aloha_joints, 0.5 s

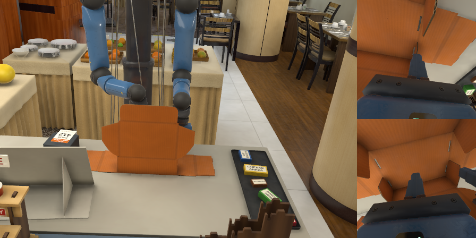R joints -31 3 98 3 -88 38, 438 13 877, 16 16 -97, 11 98 18, 0. L joints -8 4 95 0 -90 2, 491 156 862, 16 -2 -99, 10 99 0, 0. Torso joints 764. Base. Camera 1761 -68 1643, -89 15 -44, 14 99 6
[-0.146, 0.065, 1.664, -0.005, -1.565, 0.043, 0.00, -0.538, 0.055, 1.714, 0.058, -1.543, 0.665, 0.00, 0.764, 0.000, 0.000, 0.000]

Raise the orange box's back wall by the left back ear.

[-0.145, 0.066, 1.648, -0.005, -1.558, 0.042, 0.00, -0.491, -0.125, 2.002, -0.092, -1.740, 0.586, 0.00, 0.764, 0.000, 0.000, 0.000]
